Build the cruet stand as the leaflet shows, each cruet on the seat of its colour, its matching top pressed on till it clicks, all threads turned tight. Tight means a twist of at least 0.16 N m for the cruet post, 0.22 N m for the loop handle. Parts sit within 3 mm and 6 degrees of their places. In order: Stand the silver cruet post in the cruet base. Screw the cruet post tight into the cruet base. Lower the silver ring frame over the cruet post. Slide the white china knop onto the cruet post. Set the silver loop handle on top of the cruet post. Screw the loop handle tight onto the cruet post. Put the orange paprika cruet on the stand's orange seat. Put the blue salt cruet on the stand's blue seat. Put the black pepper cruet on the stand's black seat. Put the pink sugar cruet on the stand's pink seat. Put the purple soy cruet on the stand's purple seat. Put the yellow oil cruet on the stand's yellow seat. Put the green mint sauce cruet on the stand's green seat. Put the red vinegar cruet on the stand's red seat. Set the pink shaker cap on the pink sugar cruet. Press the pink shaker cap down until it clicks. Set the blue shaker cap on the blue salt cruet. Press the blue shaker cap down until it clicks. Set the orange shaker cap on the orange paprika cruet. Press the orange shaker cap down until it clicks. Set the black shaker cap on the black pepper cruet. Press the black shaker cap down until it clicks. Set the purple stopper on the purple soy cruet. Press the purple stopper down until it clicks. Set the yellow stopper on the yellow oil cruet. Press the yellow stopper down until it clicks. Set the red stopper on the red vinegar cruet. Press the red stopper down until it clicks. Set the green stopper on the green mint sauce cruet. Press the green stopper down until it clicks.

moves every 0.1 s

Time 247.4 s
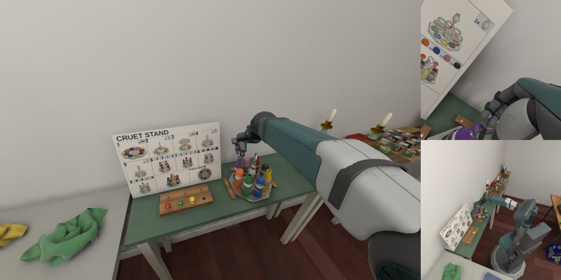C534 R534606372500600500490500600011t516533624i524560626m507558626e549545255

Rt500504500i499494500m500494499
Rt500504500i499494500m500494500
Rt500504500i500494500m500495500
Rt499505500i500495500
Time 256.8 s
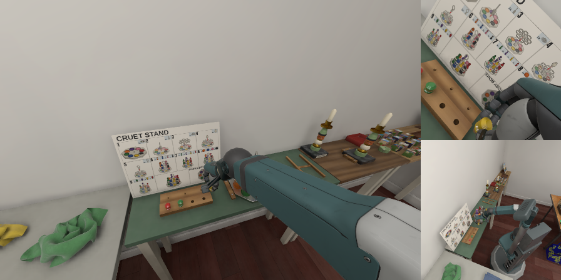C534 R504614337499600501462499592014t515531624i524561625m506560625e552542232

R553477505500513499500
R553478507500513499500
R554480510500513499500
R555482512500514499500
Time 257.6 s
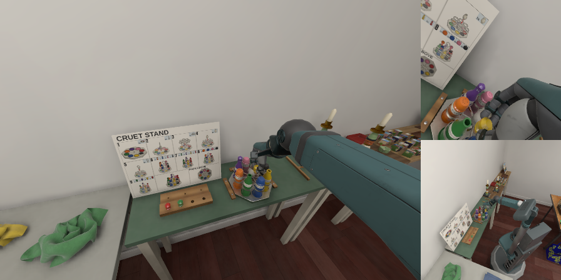C534 R546599346500600500500500600014t515531624i524560625m506560625e551542228

R547503524500510499500
R537511522500508499500
R526517517501505500500
R515519509501503500500
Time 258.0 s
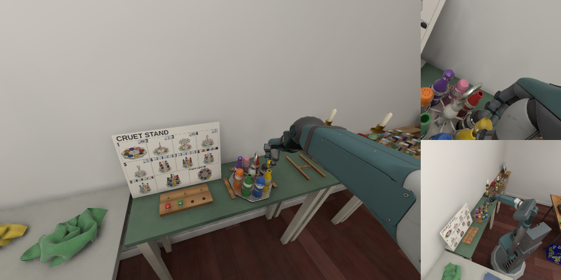C534 R561603354500600500511500599014t515531624i524560625m506560625e552542238

R507515503
R503508501
hold
hold
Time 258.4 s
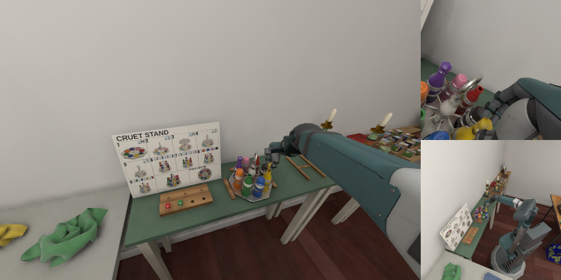C534 R563607355500600500513500599014t515531624i524560625m506560625e552542239

hold
R501500500500500500500
R501501501
R500502501
R500503500
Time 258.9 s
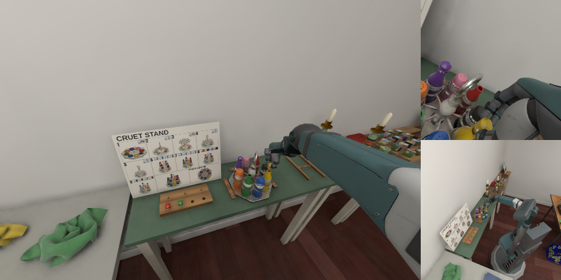C534 R563607356500600500513500599014t515531624i524560625m506560625e552542239

R500503500
R500504500
R500506500
R500507499
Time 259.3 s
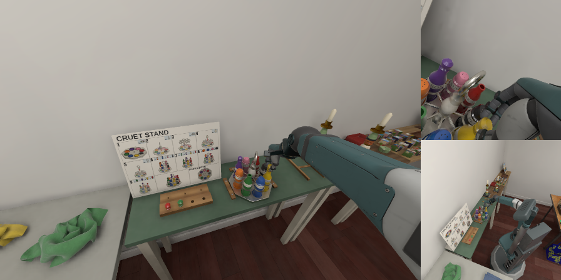C534 R563609356500600500513500599014t515531624i524560625m506560625e552542240

R500505500
hold
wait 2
Rt500508498i499496499m500497499
Rt500501500i500499500m500499500
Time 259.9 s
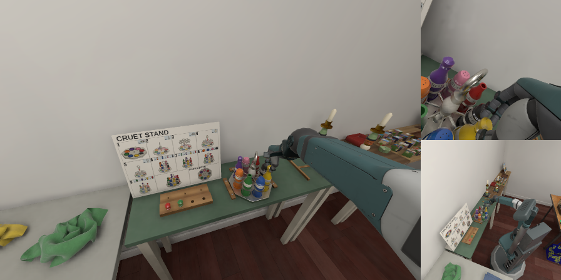C534 R563610356500600500513500599014t515531624i524561625m506560625e552542240

Rt500498500i500502500m500502500
Rt500496500i500504500m500504500
Ri500504500
Ri500503500m500503500
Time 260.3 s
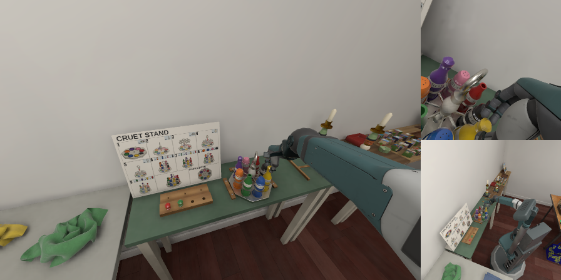C534 R563610356500600500513500599022t515528624i525564625m506564625e552542240

Ri500503500m500503500
Rm500503500
R500497500t500499500i499502500
R500493500
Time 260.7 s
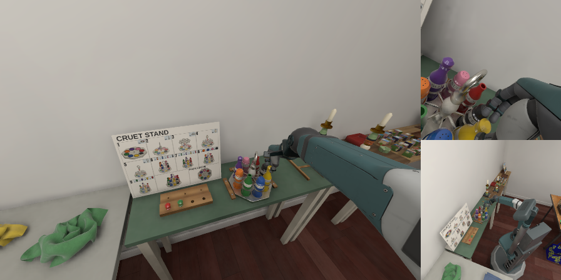C534 R563610356500600500513500599026t515527624i524567625m506567625e552542240

R500489500
R499488500
R499491500
hold
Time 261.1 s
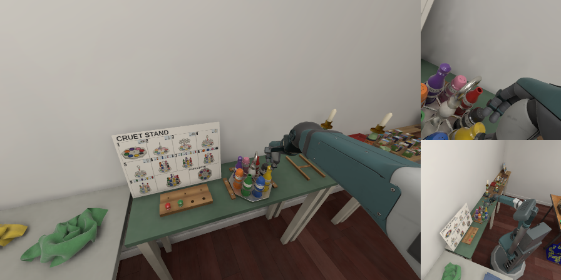C534 R563605356500600500512500599026t515526624i524568625m506568625e552542239

R500499500
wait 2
Rt500504500i500495500m500495500
hold
Ri500495500
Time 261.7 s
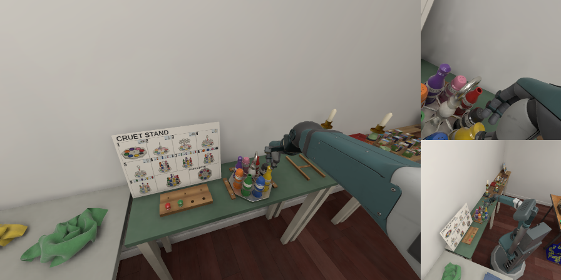C534 R563605356500600500512500599019t515529624i524564625m506563625e552542239

Rt500503501i500495500m500495500
Ri500495500m500495500
Rt500503500i500495500m500495500
Rt500505500i500495500m500495500
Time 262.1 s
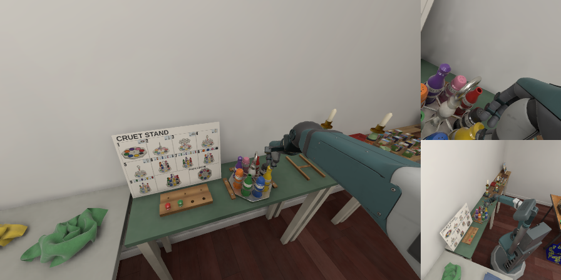C534 R563605356500600500512500599011t515532625i524558626m506558625e552542239

Rt500506500i500495500m500495500
Ri500494500m500495500
Rt500505500i500494500m500495500
Rt500506500m500496500
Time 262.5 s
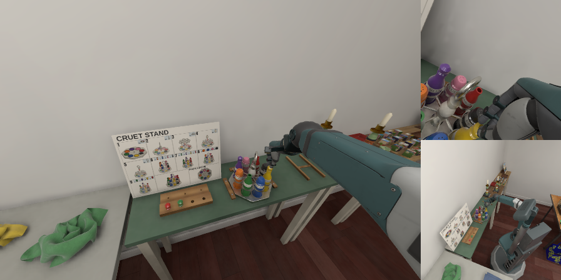C534 R563605356500600500512500599000t515538625i524552626m506552625e552542239

Rt500506500
R500501500t500505499i499497499m500498499
R500504500t501505498m500497499
R500507500t500503498i500499499m500498499
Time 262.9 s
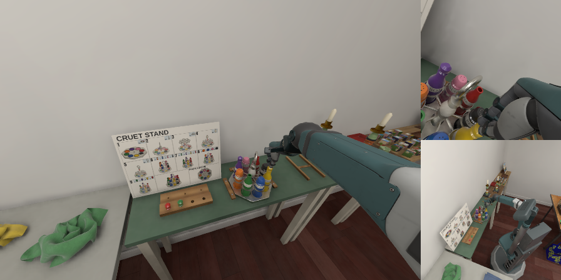C534 R563606356500600500512500599000t515541625i524550626m506550625e552542239

R500508500i500499499
R500511499t500504499i500498499
R499515499t501508498i499496499m500498500
R499519499i499494499
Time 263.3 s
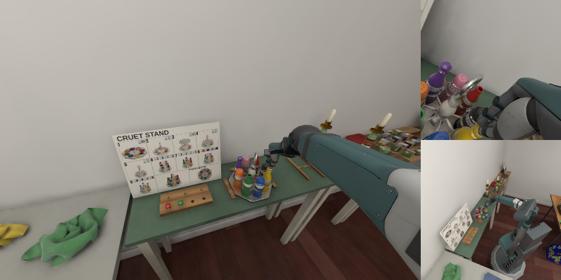C534 R563608356500600502512498599000t515541624i524550625m506549624e552543240

R499523500
R499524500
hold
hold
R499516500
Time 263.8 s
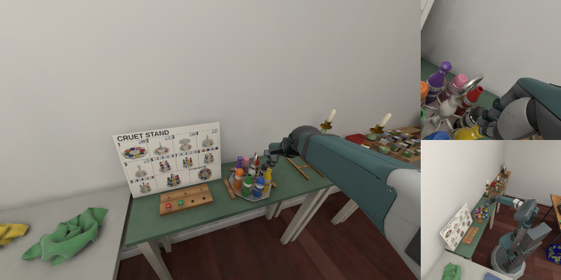C534 R563607356500600502512498599000t515541624i524547625m506549624e552542240

R499508500
R499499501
R499492500499500500500
R499492500t500503499i499502500m500501500
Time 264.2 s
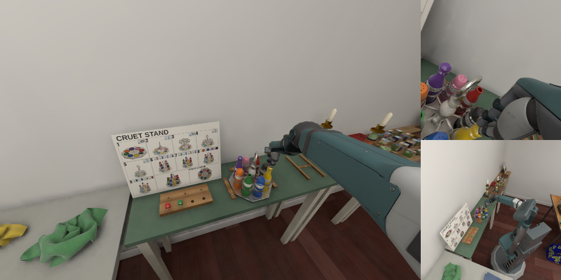C534 R563605356500600500512500599000t515541625i524547625m506549625e552542239

hold
hold
Rt501506498i500500499m500498499
Rt501507498
hold
hold
Rt501504499i500501500m500499500
hold
Rt501503499i501502500
hold
hold
Rt500503499
Ri500503501
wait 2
